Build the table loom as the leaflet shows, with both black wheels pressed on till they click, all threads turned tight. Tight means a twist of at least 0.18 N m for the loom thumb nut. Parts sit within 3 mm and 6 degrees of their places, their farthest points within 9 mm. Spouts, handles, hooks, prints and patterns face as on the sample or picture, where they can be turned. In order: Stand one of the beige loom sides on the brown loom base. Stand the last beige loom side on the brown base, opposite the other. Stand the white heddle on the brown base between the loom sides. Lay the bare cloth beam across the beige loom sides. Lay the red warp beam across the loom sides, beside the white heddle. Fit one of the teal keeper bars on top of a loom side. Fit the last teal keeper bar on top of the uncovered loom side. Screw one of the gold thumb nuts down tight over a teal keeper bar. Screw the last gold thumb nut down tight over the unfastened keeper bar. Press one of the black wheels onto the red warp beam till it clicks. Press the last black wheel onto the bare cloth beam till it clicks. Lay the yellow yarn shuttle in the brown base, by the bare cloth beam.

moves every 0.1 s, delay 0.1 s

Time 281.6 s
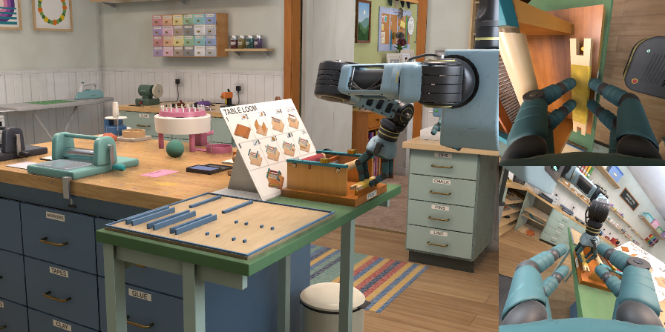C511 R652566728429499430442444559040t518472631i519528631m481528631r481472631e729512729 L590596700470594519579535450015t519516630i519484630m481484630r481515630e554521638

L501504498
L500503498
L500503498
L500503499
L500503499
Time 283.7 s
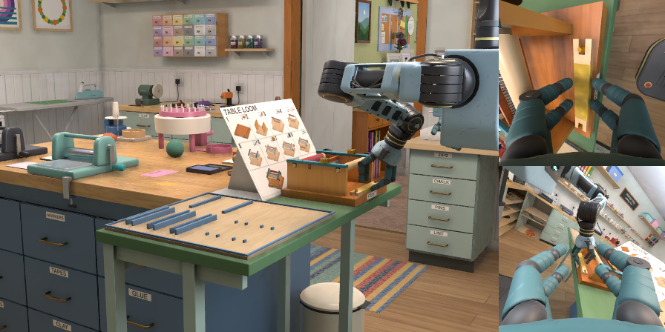C511 R652566728429499430442444559040t518472631i519528631m481528631r481472631e729512729 L591597699458587527573550454030t519524631i519477631m481477631r481523631e558521641

L511485491503500505500i500497500m500497500
L514483490t500506500i500493500m500494500r500506500
L515481490i500494500
L514478490
L515471489
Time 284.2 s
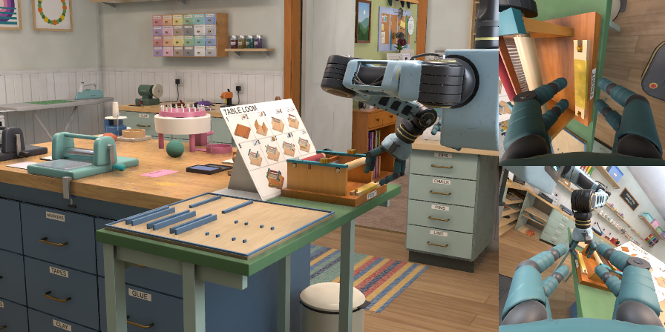C511 R652566728429499430442444559040t518472631i519528631m481528631r481472631e729512729 L596591696454584529571554455043t519530631i519471631m481471631r481529631e559518642

L517465487
L518464487m500499500
L517467488
L514473490
L510480492
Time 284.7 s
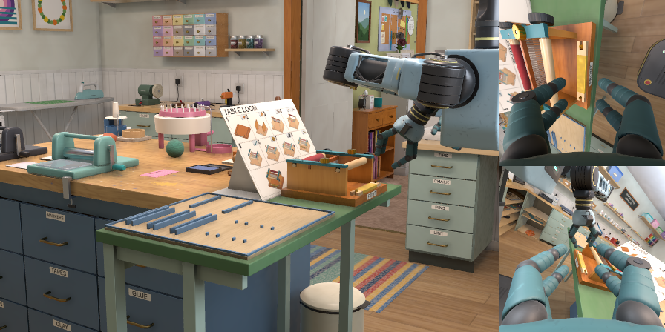C511 R652566728429499430442444559040t518472631i519528631m481528631r481472631e729512729 L603576692454584529571554455045t519531631i519470631m481470631r481530631e561511643

L506489495
L503495497
hold
hold
hold
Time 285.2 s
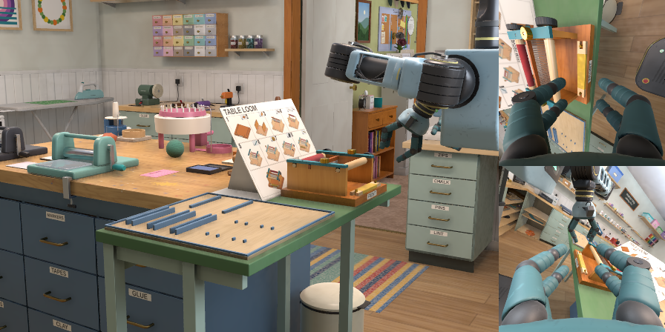C511 R652566728429499430442444559040t518472631i519528631m481528631r481472631e729512729 L605573691454584529571554455045t519531631i519470631m481470631r481530631e562510644

hold
hold
hold
hold
hold
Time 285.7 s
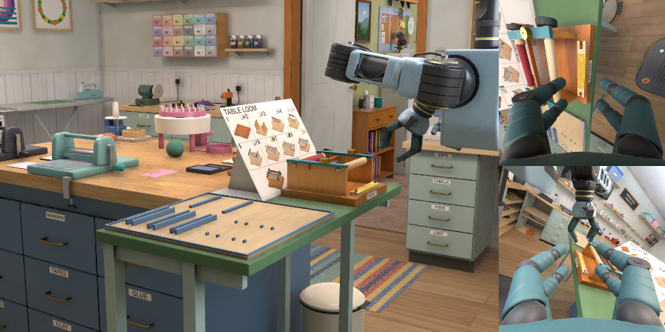C511 R652566728429499430442444559040t518472631i519528631m481528631r481472631e729512729 L605573691454584529571554455045t519531631i519470631m481470631r481530631e562510644

done
